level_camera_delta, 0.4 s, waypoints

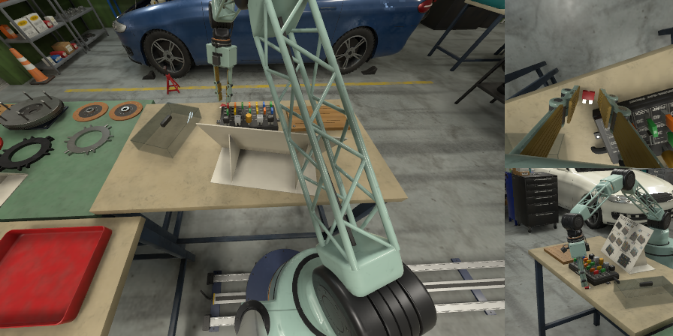R -158 535 863, -8 98 -16, 91 0 -42, 42. Camera 583, 0 82 58, 100 0 0

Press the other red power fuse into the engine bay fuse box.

R500520500500500500501
